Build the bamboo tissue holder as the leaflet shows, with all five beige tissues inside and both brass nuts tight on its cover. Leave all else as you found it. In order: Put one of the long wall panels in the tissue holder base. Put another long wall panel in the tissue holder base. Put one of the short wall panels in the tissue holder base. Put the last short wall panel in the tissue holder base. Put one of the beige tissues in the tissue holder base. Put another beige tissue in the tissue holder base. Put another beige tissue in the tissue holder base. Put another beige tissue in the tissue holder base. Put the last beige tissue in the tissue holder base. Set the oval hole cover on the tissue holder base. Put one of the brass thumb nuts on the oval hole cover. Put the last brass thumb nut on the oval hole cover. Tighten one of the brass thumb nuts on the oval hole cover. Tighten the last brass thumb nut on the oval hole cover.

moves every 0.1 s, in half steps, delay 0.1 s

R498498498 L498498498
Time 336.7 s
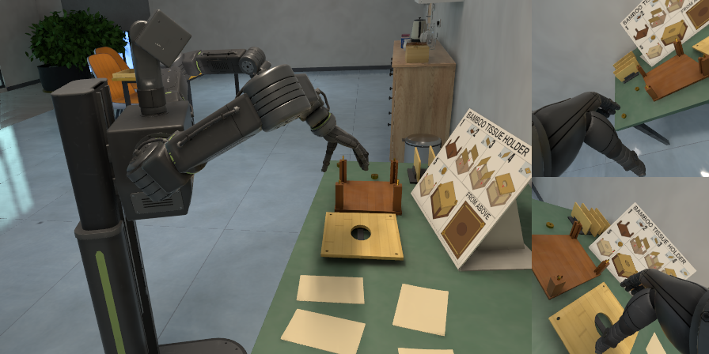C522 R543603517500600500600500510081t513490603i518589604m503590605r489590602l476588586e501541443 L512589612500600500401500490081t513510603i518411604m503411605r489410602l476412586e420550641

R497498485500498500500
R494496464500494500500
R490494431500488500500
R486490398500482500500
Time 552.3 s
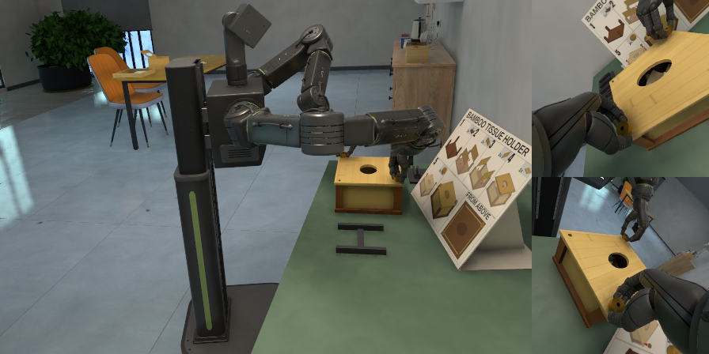C522 R585621537500600500489501599018t512524604i520556605m505554604r491534554l482533549e524569483 L555620594500600500401500515017t513475604i519445605m505446604r492466553l482467548e543539663

R497496504502638498500t503513496i499493498r500500498l501500498e423490462 L497498504500640500500r500500498
R497496506505630497500t504514495i499492498m500495498r500500498 L497498504498630500500t501485495i499510497r500500498l500500498
R497496506505616495500r500500498l500500498 L497498504498618500500r500500498l500500498
R497496508505610497500t503515495i499491498m500494498r500500498l500500498e481500493 L500496502496610499500e503540543
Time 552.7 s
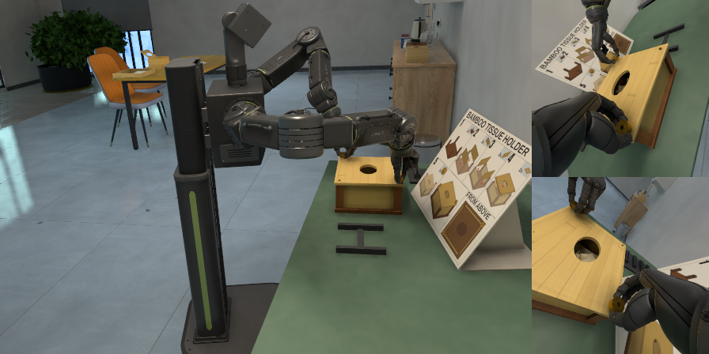C522 R585621537499600498557502582017t512526604i520556605m505554604r491534552l483533547e512568477 L555620594499600502436498577017t513474604i520444605m505445605r492467551l483467546e539541678

R497496506503608496500r500500498 L502496500496608499500r499499498l500499498e529606554
R499494506502612498500 L502496500496610501500
R499496506500622498500t504514496r500501498l500501498 L500498502495622503500
R499496506500632498500t505513496i499493498m500494498l500500499e566460540 L500498502497632504500t500487496i499508498m500505498r500499499
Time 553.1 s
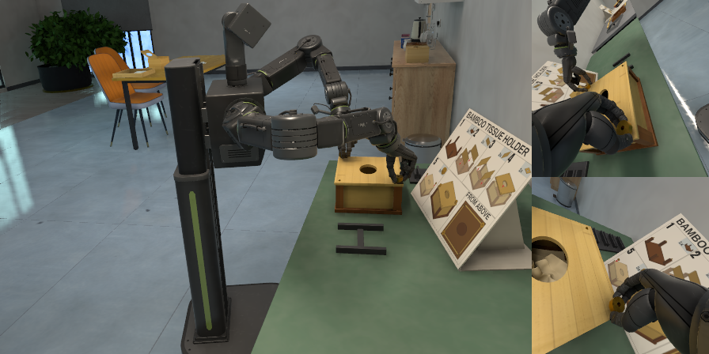C522 R584621537499600499593501537016t510526603i520555605m505554604r492533550l482533545e510567476 L556620594501600502489498599017t514475604i520445605m505446605r492466548l482466544e542552685

R499496506501624496500t502505499i499497499m500498499r500500499 L498496502495626503500t499494498i500503499m500502499
R501494504499606496500t501500500i500501500m500501500r500499501l500500501e572450553 L498496502495608503500t499500500i500499500m500499500r500500501
R501494504499556496500t500499500i500502500l500500501 L496496501495558503500t499501500m500499500r500501501
R499496504498502498500t501499500i500503500m500502500 L496498501498502502500t500502500i500499500m500498500
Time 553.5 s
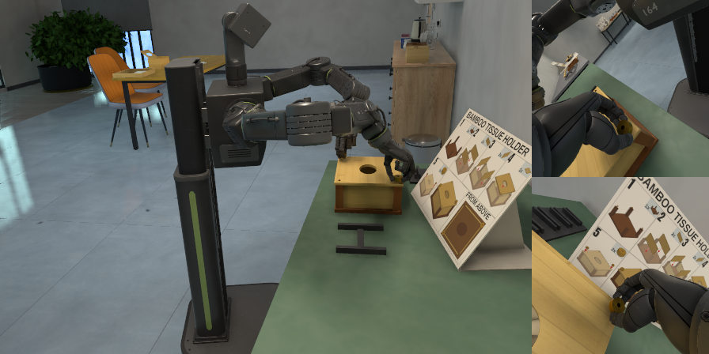C522 R584621538500600501596501473018t509524604i520555605m505554604r492534549l482533544e519562482 L556620594501600501551499586019t514475604i520443605m506445605r492465548l482466543e548569682

R498496502498442500500t502499500i500503500m500503500 L495498503500442500500t500503500i500499500m500498500e483474529
R496498499498400502500t502498499i500504500m500504500 L495498503502398498500t500505500i500496500m500495500l500500501
R496498499498380500500t502497499e435550456 L496498501500380498500t499505500i500496500m500495500r500500503l500501503e459406537
R498498498498378498500 L496498499498378500500i500498500e456374510
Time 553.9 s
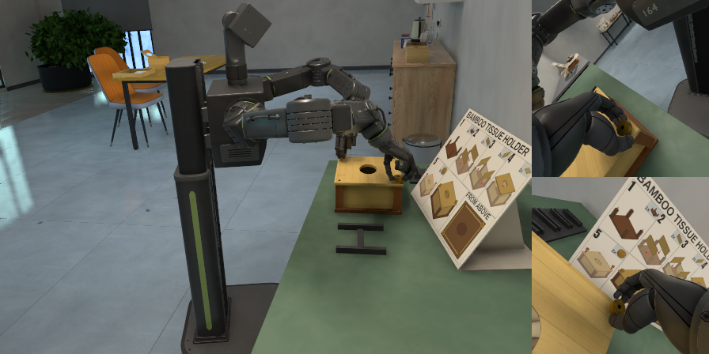C522 R584620538500600500599500487024t510522604i520559605m505558604r492533549l482533545e516562480 L556620594500600502538498592024t514478604i520441605m506442605r492466549l482466543e547567684

R500498498500380498500t501497501i500501500m500502501r500500503l501500503 L494496501496382499500i500499500r500501503l500501504e456368486
R503496496503384496500i500501500 L491496503496386501500t499501500r500500502l500500503e471410481
R502496498503384496500t501498501m500502501l500499502 L491496503496388499500r500500502l500500503e490456478
R502496498502378498500r500500502l500500501 L496496501496380499500r500500502
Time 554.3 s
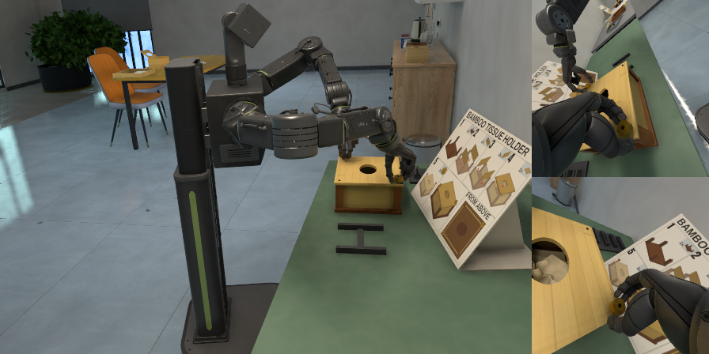C522 R584621538499600499587502550030t511518604i520561605m505560605r492533552l482533547e510568476 L556620594500600503475497597031t513482604i520439605m506438605r492467552l482467548e541549684

R504496501502370498500t501500500m500499500r500501503l500500503 L500496498496368497500i500501500r500500503
R502496502502360498500t501505500i500496500m500495500 L501494496497358495500t500496500i500505500m500504500e528486410
R501496504504354499500 L499494494497354495500e517454371
R501496506504364499500i500496500m500495500r500500501 L499494496499364494500i500505500m500504500e494426353
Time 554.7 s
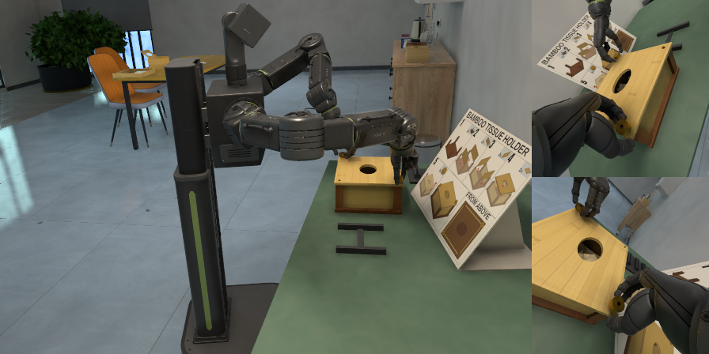C522 R584621537500600498537502593029t512518604i520561605m505559605r492534555l482533550e515569478 L555620594498600502420497560030t512482604i520440605m506439605r492467555l482467549e543546678

R499496506504386501500t500503500i499500500m500496500 L498496500499386494500t500497500i500505500m500504500e473416357
R497496506504418501500t500503500m501500500 L498496502501418494500m500504500e469434391
Rt500503500m500501500 Lt500497500m500504500
Rt500501500i500498500m500498499 L497498504t500497501i500501500m500499500
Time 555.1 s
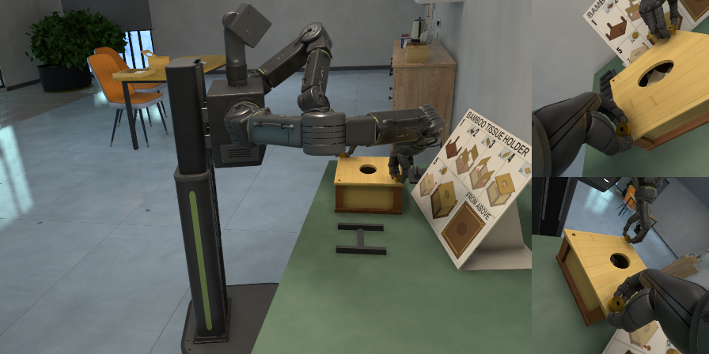C522 R585621537501600500473500596022t513523604i520559605m505555606r492534556l482533550e527570486 L555620593499600500400499500020t512478604i520446606m506444605r492467556l482467550e541535657

Rt500506498i500495499m500494498r500500498l500500498 Lt501497499i499503499m499503499
Rl501500498 Lt501490497i499507498m499507497r500500498l501500499
Rt500507498r500500497 L497498504500498500500t502484495i498510497m499510496l501500498
Rt501509498i500497499m500494498l501500498 Lt501485495r500500497
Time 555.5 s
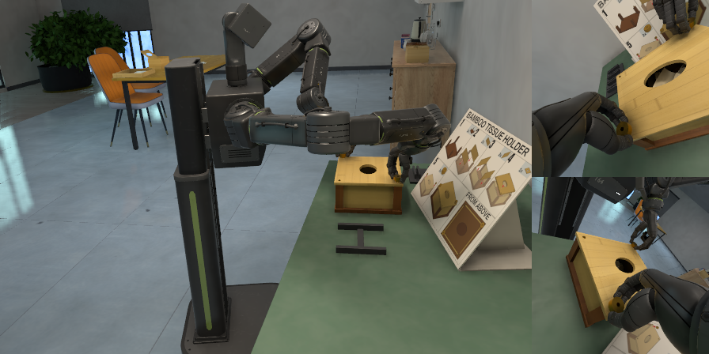C522 R585620538500600501464500593019t513524604i520557605m505555605r492534554l482533549e529570487 L555620593500600500400500491018t513476604i520446605m505444605r492467555l482467549e540533653

Rt501510497i499496499m500493498r500500498 Lt501484495i498510497m500509497l501500498
Rt501511497i499495499r500500498l500500498 Lr500500498l500500498
Rr500500498l500500498 Lr500500498
Rr500500498 Lr500500498l500500498
R496496501m499493497r500500498l500500498
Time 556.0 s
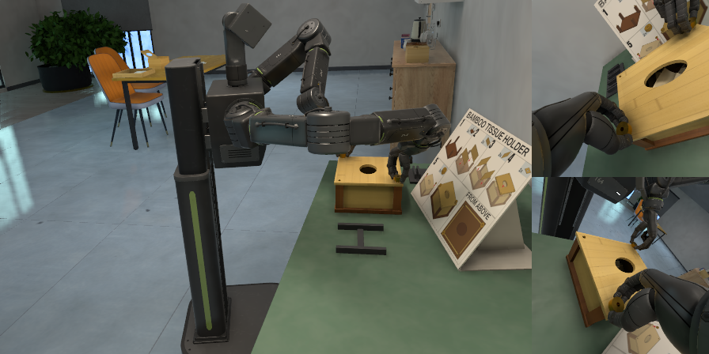C522 R585620538500600501464500593019t513525604i520556605m506555606r492534551l483533546e529570487 L555620593500600500401500490017t513475604i520447605m505445605r492467551l482467546e540533653

Lr500500498l500499498
Rr500501498l500501498
hold
Lt500485495r500499498l500499499
hold
Rt500511497r499501499l500501499
R498496502498504500500 L497498504500504500500
R498496502500524500500 L497498504500524500500r499499499
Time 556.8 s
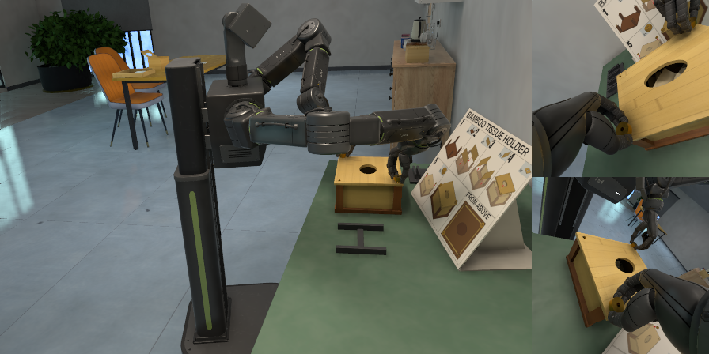C522 R585620538500600500464500593018t513525604i519556605m505555605r492535548l482534543e528570487 L555620593500600500400500490017t513475604i520447605m505445605r492466548l482465543e540533653

R498496502500550500500 L497498504500550500500e500504545
R496498501500586500500m500492497r500501499 L497498504500586500500
R496498501500616500500t501513496i499494499m500491497 L497498504500616500500e495516607
R496498501500636498500t502515495i499493498 L497498506500636500500
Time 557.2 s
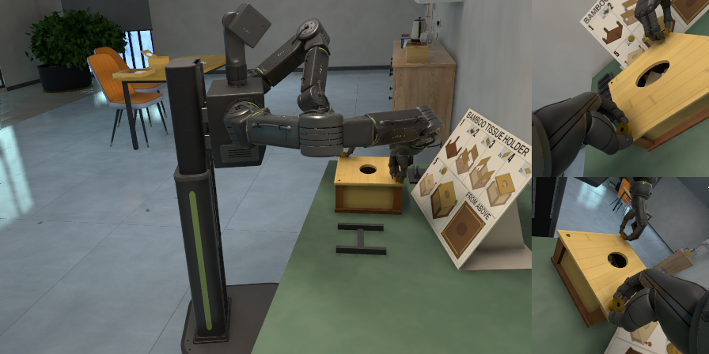C522 R585620537500600499493501600018t512525604i520556605m505555605r491536547l482535543e524570484 L555620593500600500402500518017t513476604i520447605m505446605r491465547l482465543e540534659

R496496501502640498500m500490496 L497498506500642500500t499484495r500499500e480512600
R497496504505624497500 L499500506498626500500
R497496504505602497500 L499500506498606500500
R497496504505588497500e475490492 L499498504496590499500e481478507
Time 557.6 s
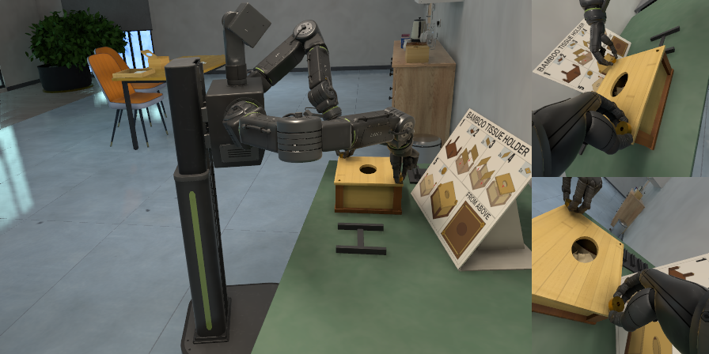C522 R584621537500600499559501581017t513525604i520556605m505555605r491536547l482535542e512569477 L555620594499600502437498578016t513475604i520447606m505445605r491464547l482465543e537535674

R497496504502582498500 L502498502496584497500t498486495e509530532
R497496506502590498500 L504498501496590497500e542614570
R499496506500598498500 L504498503496598499500e559670581
R499496506500612498500 L503498505498614502500
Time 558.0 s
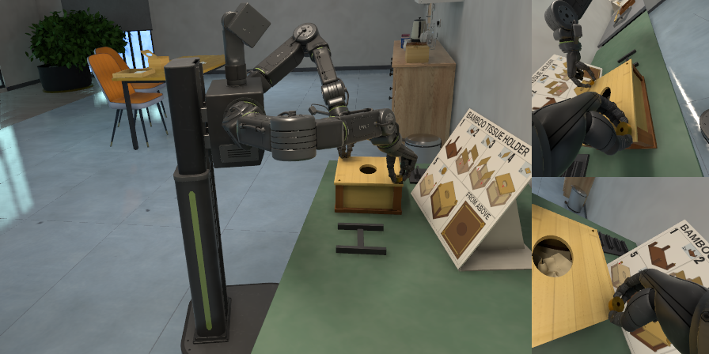C522 R584621537500600500589500545017t513525604i520556605m505555605r491536547l482535542e509568476 L555620593501600502479498598017t512476604i519448605m505446605r491464547l482465543e537538678

R499496504500626498500 L501498506497628504500
R499496504501626496500t501508498i500497499m500495498 L499498504495630503500t499491498i500504499m500503499e547620478
R501496504501612496500t501500500i500501500m500499500e574456552 L500496502493614505500t500501500i500501500m500501500
Rt500499500m500501500 Li500499500m500499500
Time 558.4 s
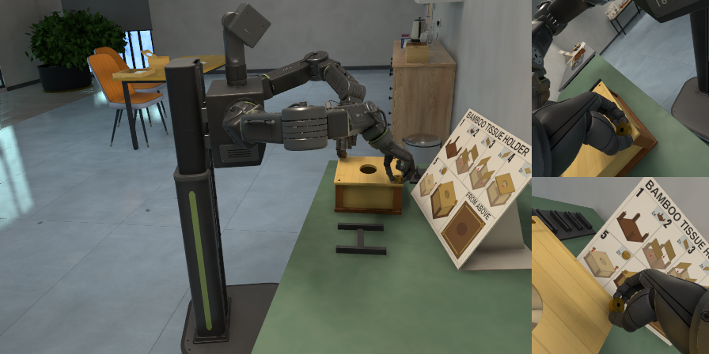C522 R584621538499600500599501483018t512524604i520555605m505555605r491536547l482535542e515565479 L556620594501600502541497591017t513476604i520447605m505445605r491464547l482465543e546563684

R500496502498516498500t501499500i500502500m500502500 L498498502495518503500t500502500i499499500m500499500
R498496502498460500500t501499500i500503500m500503500 L498498502498460500500t499502500i499498500m500498500
R496498501498410502500t501499500i500504500m500503500 L498500502500410498500t499502500i500498500m500497500e471448539
R496498501498386500500t501498499m500504500 L496498501500386498500t499505500i500492499m500494500r500500501l500500501
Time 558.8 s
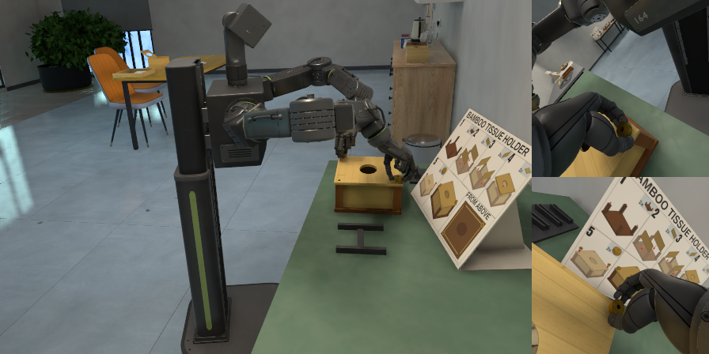C522 R584620538500600500597500475024t512521604i520558605m505557605r491536547l482535542e519562482 L556620594500600501549499587022t513479604i519445606m505444605r491464547l482465543e548567682

R496498499500380498500i500501500 L496498501498382500500t500503500i500492499r500502505l500501504e453378512
R498498498500384498500t501497500i500501500m500503500r500499503l500499501 L496496501496386499500
R500496498503392496500l500499504 L495498503496394499500t500501500i500499500r500501503l500501502e449356454
R502496498503398496500t500498501i500501501r500498506 L493498505498402502500r500500502l500500501e469414466
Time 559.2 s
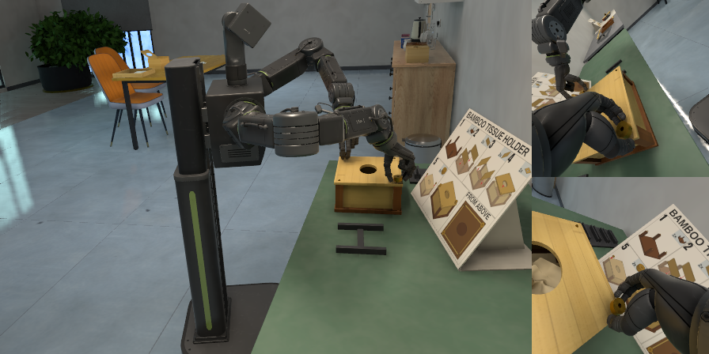C522 R584621538499600499590501543030t513518604i520561605m505561605r491535549l482534544e510567476 L556620594501600502481498598032t513482604i519437605m505438605r491466552l482466547e540545682

R502496500503404496500r500499503l501499505 L491498503498406502500r500500502l500500501e496482487
R502498500500398498500 L496498501496398499500e517518487
R502498502500382500500r500500502l501499503 L500496500496380497500r500500502l500500501
R502498502502366500500t500505500i500494500m500495500r500500504l500500502 L502496498497364495500t500496500i500504500m500505500r500500502l501501502
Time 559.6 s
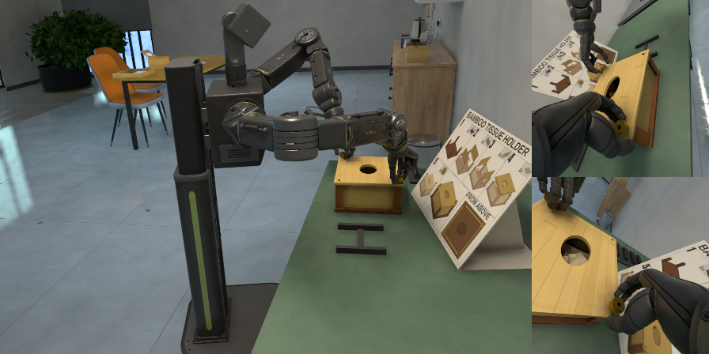C522 R584621537500600499561501579032t512517604i520561606m505562605r492534552l482533548e510568476 L555621595499600502440497580032t513483604i520438605m505438605r491466554l481466548e539542680

R499496504504356499500r500500503 L501494496497356495500l501501502e522476386
R499496504504364499500i500494500m500495500 L498496498499364496500t500496500i500504500m500505500e509460370
R499496506504384499500t500504500i500499500m500495500 L498496500499384494500t500496500i500504500m500500499
Rt500504500i500500499 Li500504500m500499500e505488428
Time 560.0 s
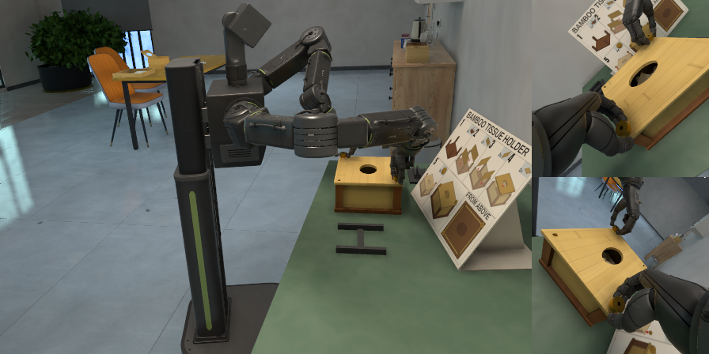C522 R585621537500600499493501600022t513522604i520557606m505557606r492534555l482533550e521569482 L556621594498600500402498519024t513479604i520442605m505442605r491466555l482467550e543540667

R497496506502482500500t500502500i499496499m500498499 L495498503501482496500t500497500i500504500
R495498503500540500500t501507498i499492498m500497498r500500499l500500499e475494483 L497500504500540500500i500501500m500501500
R496498501500590500500t501513496i499490498m500495497r500500497l501500498 L497500504502590500500t501493498i500503499m500505499r500500498l500500499
R496498501500622500500t501511496i499493498 L497500506500622500500t501491497i499504498m500506498l501500498e486522613
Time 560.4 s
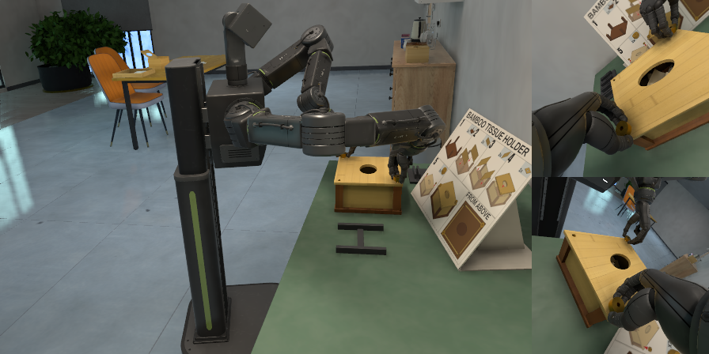C522 R584621538500600500484500599018t512524604i520555605m505554605r492534555l482533550e525570485 L556620594500600500401500511021t513477604i520444605m505442605r491466555l482467550e543539661

R496498501500640498500t503512496i499492498m500495498l501500498 L497500506500640500500t500490497i499506498m500505498r500500497
R495496503502638498500t504513496i499491498m500494498r500500498l501500498 L497498504500640500500t500489497i499507498m500505498l501500498
R495496505505626497500t504514496m500493498r500500498 L497498504498628500500t500489497i499509498m500506498r500500498l500500498e473496560
R495496505505612495500i498490497r500500498l500500498 L499498504496614499500t500488496i499510497m500507497r500500498l500500498e480494535
